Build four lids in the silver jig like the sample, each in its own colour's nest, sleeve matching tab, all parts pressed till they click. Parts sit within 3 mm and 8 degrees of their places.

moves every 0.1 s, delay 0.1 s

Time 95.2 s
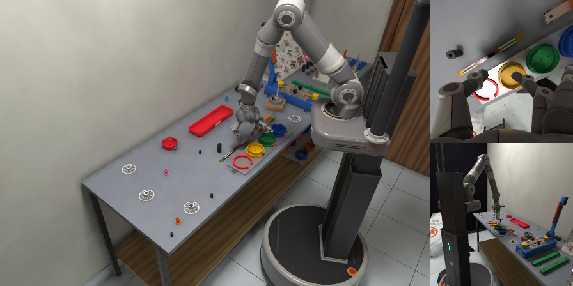C539 R529761588500599511593496537046t500463676i530625657m500532678r470624657e560603555

R446500476500479500500t500502499m500498499
R446500476500478500500t500506499i500497502m500491498r500498502
R445500476501478500500t500502500i500500499m500499500r500500499
R446500476501479500500i500501499
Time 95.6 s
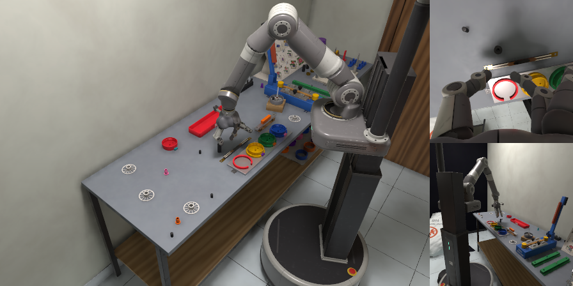C539 R504761577498599512575494566034t500469676i530623658m500526677r470624658e553610548

R446500476500479501500
R446500476500479501500r500505496
R446500477501479501500r500505496
R446500475501478501500
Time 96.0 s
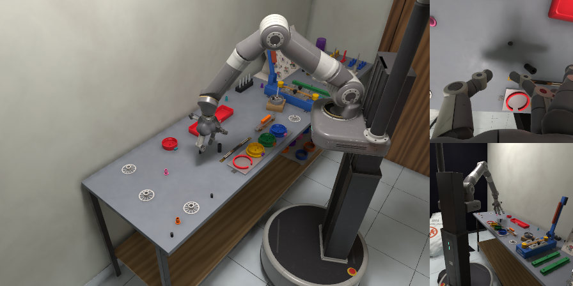C539 R480761566494599512549493587036t500469676i530625656m500528678r470621660e546619546

R446500476501478501500e483526503
R446500477500478501500e483530504
R446502478500479501500e482536501
R448506477501479501500e482541500
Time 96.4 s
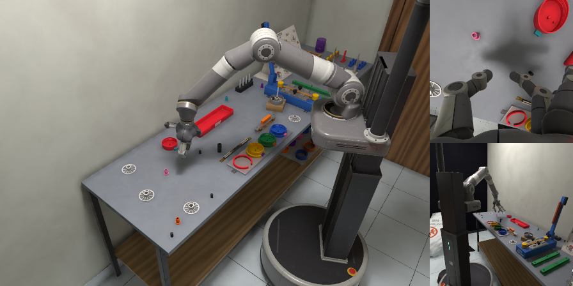C539 R456761555491599510517492598036t500469676i530625657m500528678r470625657e538633546

R455514480501481501500e483545500
R465522486500483501500e485546500
R480525493500487502500e491533502
R493523498500492502500
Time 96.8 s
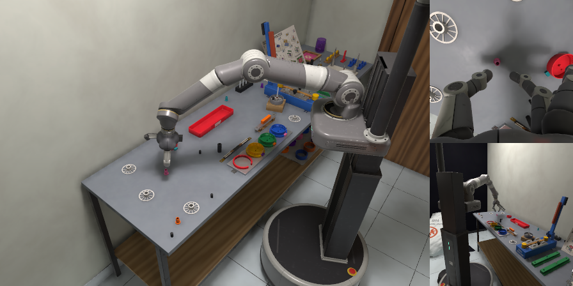C539 R438768546488599508489490599036t500469676i530625657m500528678r470625657e532653545

R500513500
hold
hold
R500500500
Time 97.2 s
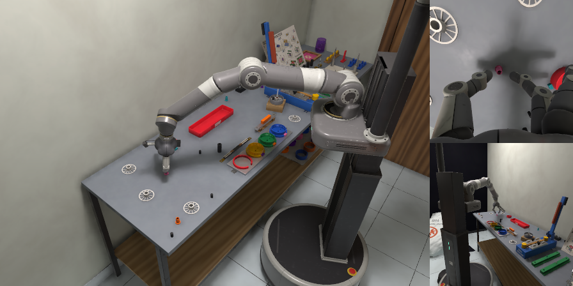C539 R437773546487599508484490598036t500469676i530625657m500528678r470625657e531655546

hold
hold
hold
R502508500t500506500m500495500
R503516499
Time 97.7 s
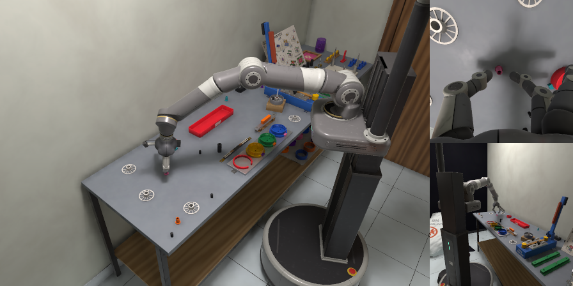C539 R437775546486599508484490598034t500470676i530625657m500527678r470625657e531655546

R502517499500499500500m500495500
R499512499t500506500m500495500
R500508500t500506500m500495500
R501504500m500495500
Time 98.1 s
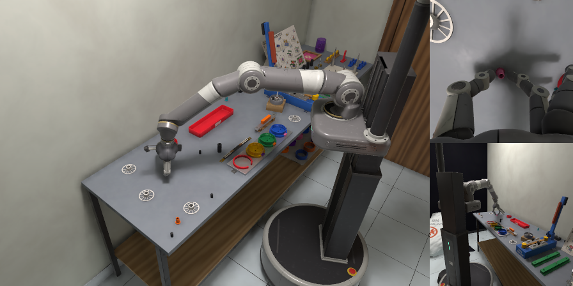C539 R438781546486599508483490598021t500477676i530625657m500521678r470625657e530660546

Rt500506500m500495500
Rt500505500m500495500
Rt500505500m500495500
Rt500502499m500497499
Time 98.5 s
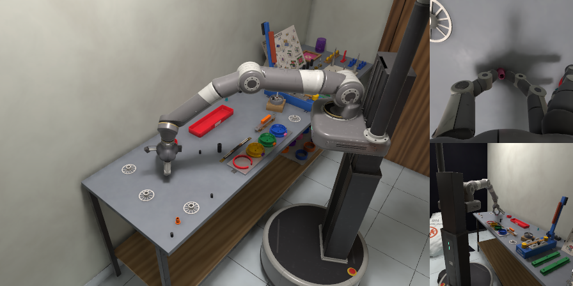C539 R438781546486599508483490598012t500482676i530625657m500517679r470625657e530659546

R500498500t500505498i500496503m500492497r500498502
R500490500500501500500t500508496i500493506m500486494r500493506
R501478501t500509496i500493506m500485493
R505465503500502500500t500510496i500492506m500485494r500492507
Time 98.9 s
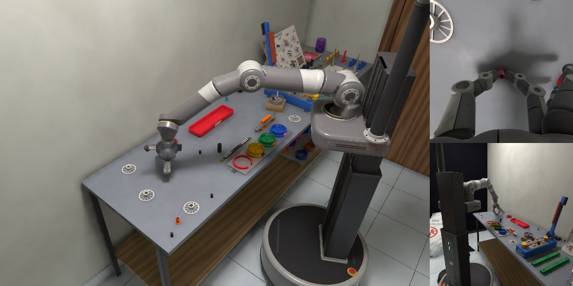C539 R438776546486599508484490598010t500483676i530619661m500516678r470620661e531655546

R513459507500504500500i500492506r500492506
R527467515500504500500i500492506r500492506
R540479522500504499500i500492505r500492506
R547489526500505499500i500492505r500492505
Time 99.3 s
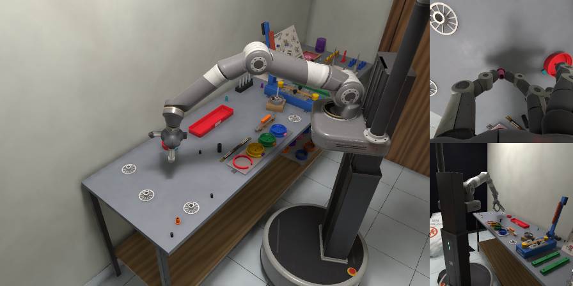C539 R447763551486599508489490599009t500483676i530612667m500515678r470612667e535640547

R551495528500505499500i500492505
R554499529500505499500i500492505r500498501
R555500530500505499500i500492504r500496502
R555500530500505499500i500494503r500495503
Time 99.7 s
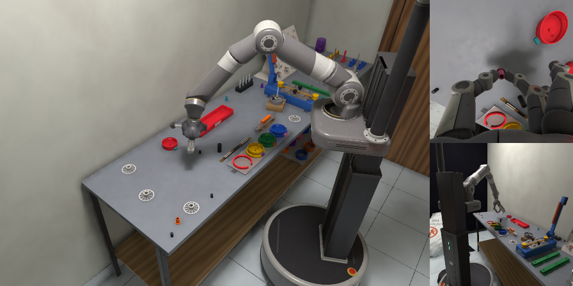C539 R473761565487599509498490599009t500483676i530601674m500515678r470606671e547618553

R554500530500505499500
R554500529500505499500i500496502r500496502
R554500529500506499500
R554500529500506499500
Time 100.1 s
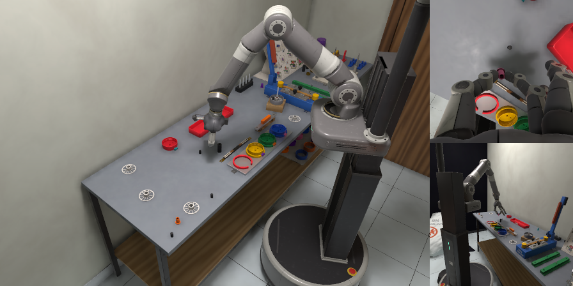C539 R497761579488599510506490599009t500483676i530596676m500515678r470600675e555608559

R554500530500505499500r500498501
R554500530500505499500
R554500530500505499500
R554500529500505499500
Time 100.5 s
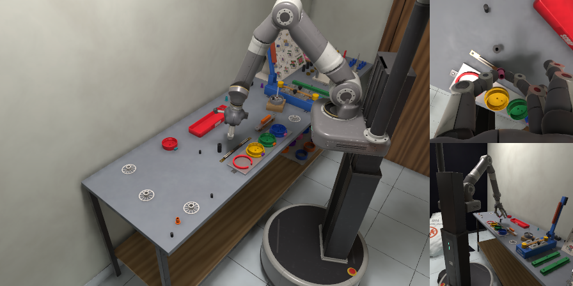C539 R521761592489599511514490599009t500483676i530595676m500515678r470598675e564601568

R554501529500505500500
R554500530500505500500
R554500530500505499500
R554500529500506499500
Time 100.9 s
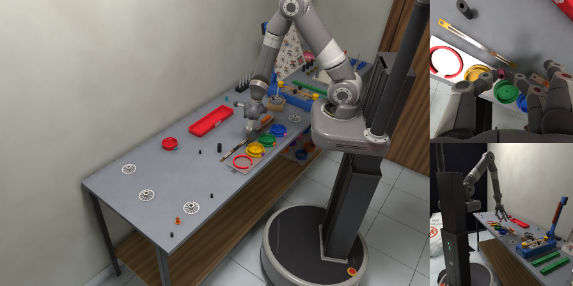C539 R545761606490599512522490597009t500483676i530595676m500515678r470598675e573598580

R554500529500506499500
R553500530500505499500
R553502530500505500500
R550506527500505500500
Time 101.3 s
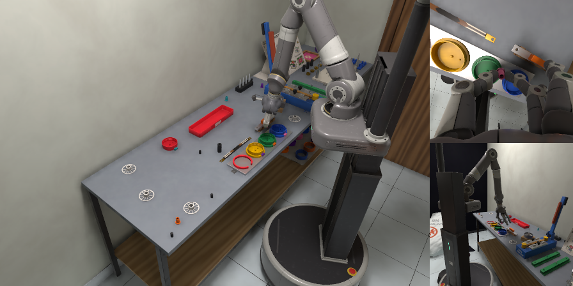C539 R569761619491599513530491595009t500483676i530595676m500515678r470598675e587596594

R545511524500505499500e518508528
R531516517e503514523
R514520508501502500500
R504515502501502500500
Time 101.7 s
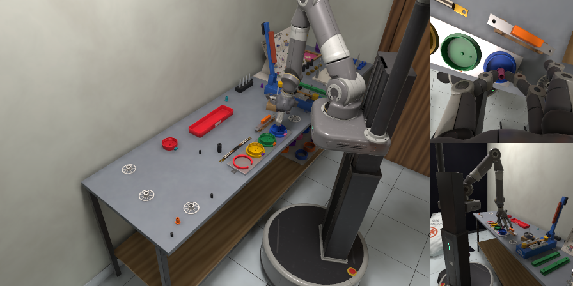C539 R583768627491599513534491593009t500483676i530595676m500515678r470598675e591602605

R500506500
hold
hold
hold
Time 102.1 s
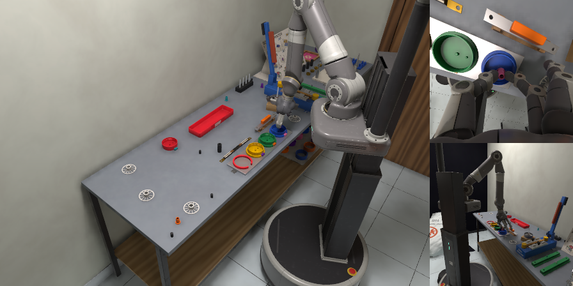C539 R583770627492599513535490593009t500483676i530595676m500515678r470598675e589603606

hold
hold
R500506499499500500500
R499513499
R499512499
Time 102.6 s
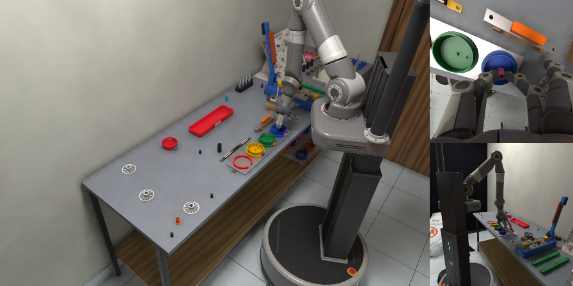C539 R583772626492599513535491593009t500483676i530595676m500515678r470598675e587606608

R499507500
R500505499
R500504500
R500503500
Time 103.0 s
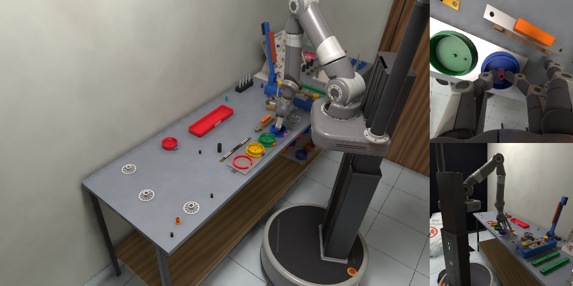C539 R583775626492599513535491593009t500483676i530595676m500515678r470598675e585608609

hold
hold
hold
Rt500507498m500489496
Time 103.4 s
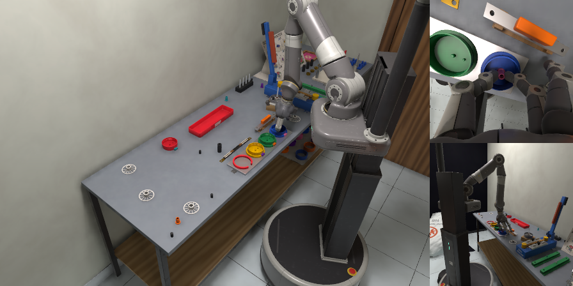C539 R583776626492599513535491593009t500483676i530595676m500515678r470598675e585609610

Rt500502499m500496499
Rt500499500m500501500
Rt500498500m500502500
Rt500497500m500503500
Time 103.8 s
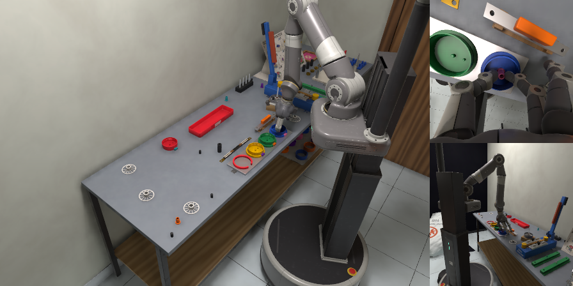C539 R583776626492599513535491593013t500481676i530595676m500517678r470598675e585609610

Rt500497500
hold
Ri500513493m500502500r500512493
Rt500499500i500519489r500519488
Rt500499500i500523486r500520487
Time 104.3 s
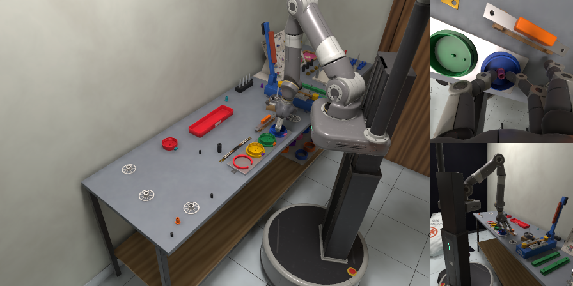C539 R583776626492599513535491593018t500478676i530600674m500520678r470603673e585609610

Ri500516489r500514490
R500494500i500512491r500510492
R500488500i500506495
R500487501499500497500r500504496
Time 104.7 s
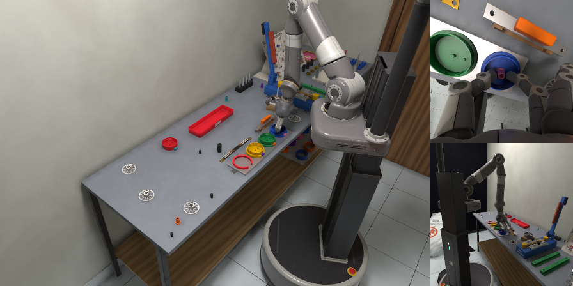C539 R583774626492599513535491593020t500478676i530620662m500520678r470621660e587606608

R500489501498500494500i500504496
R499493501498500496500i500502498
Rr500501499
hold
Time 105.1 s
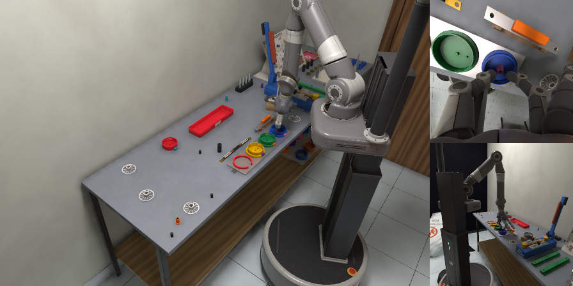C539 R583770627497599510535491593020t500478676i530624657m500521678r470624657e588603605

hold
Rt500505500m500495500
R500501500
Rt500505500m500494500
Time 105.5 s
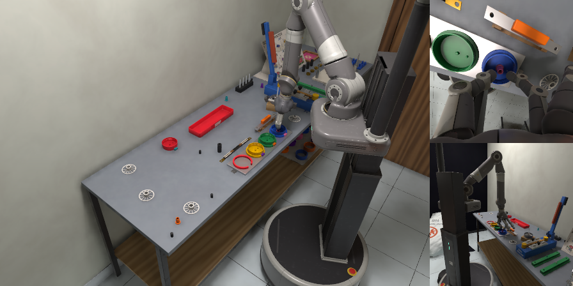C539 R583770627497599510535491593016t500479676i530625657m500519678r470624657e587603605

Rt500505500m500494500
Rt500505500m500494500
R500500500t500505500m500494500
Rt500505500m500494500
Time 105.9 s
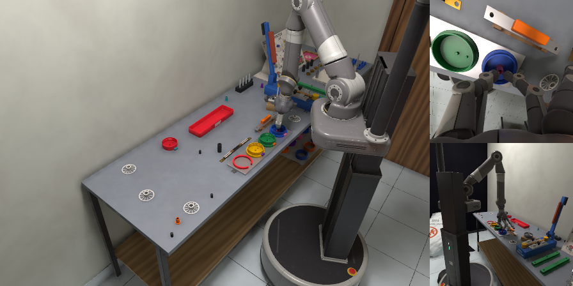C539 R583770627497599510535491593004t500485676i530625657m500512678r470624657e587604605

R499501500t500505500
R499503500t500504498i500499501m500493497
R500506500t500514494i500495504m500478489r500495504
R500509499t500510495i500493506m500484492r500493506
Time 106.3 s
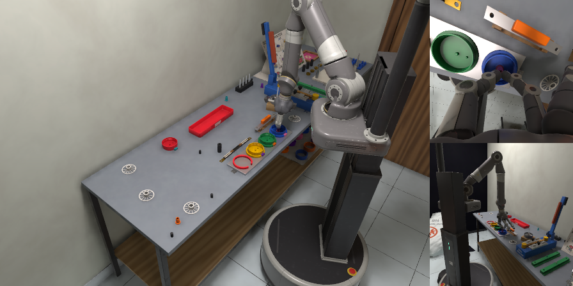C539 R583771627497599510535491593000t500488676i530625657m500508679r470624657e587604606

R500511499t500504499i500493506m500494498r500492506
R501514498t500513494i500492506m500478489r500492506
R501517497t500523488i500492506m500461476r500492506
R501518498t500529483i500492506m500452467r500492505
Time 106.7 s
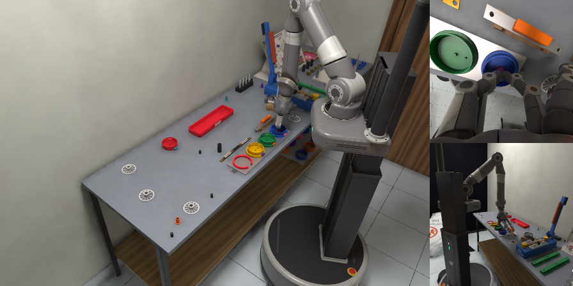C539 R583772627496599511535491593000t500492674i530615665m500509677r470615664e585606606

Ri500492505r500492505
Ri500492505r500492505
Ri500493504r500492504
Ri500493504r500492504
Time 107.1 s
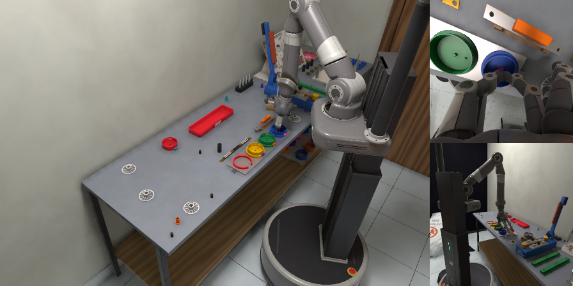C539 R583772627496599512535490593000t500492673i530606671m500509677r470606670e585606606

Ri500494503r500493504
R501516498t500527484m500453468
R501512499t500517491i500504497m500466480r500504498
R500506499t500495499i500516490m500495495r500515491
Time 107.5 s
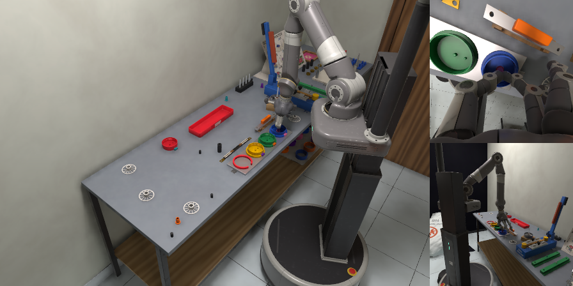C539 R583772627496599512535490593000t500492673i530599674m500509677r470598674e585606606

R500498500t500479503i500520487m500517501r500522486
R499491499t500478503i500519487m500520502r500521486
R496482495i500512490m500519503r500514490
R490479488
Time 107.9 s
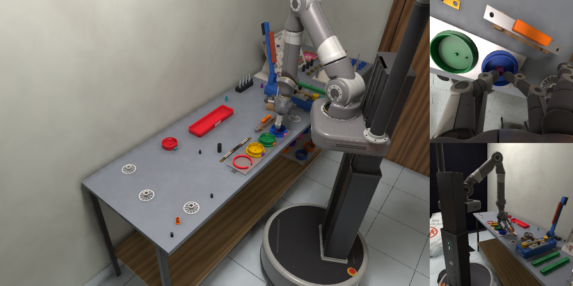C539 R582770626497599510535491593024t500476675i530621660m500523678r470621660e588602603

R479484475
R470491464i500505496
R465496458i500505496
R464499456
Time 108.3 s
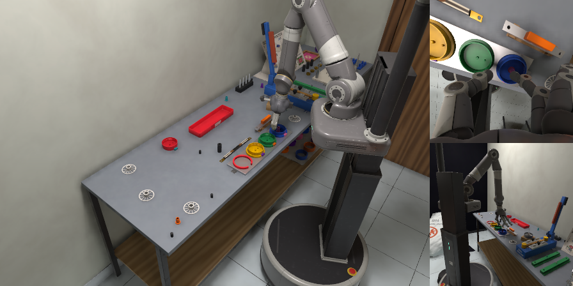C539 R572763614497599511535491593035t500470676i530621660m500529678r470623658e580597588

R464500456
R463501455
R462501454
R462500454500498501500
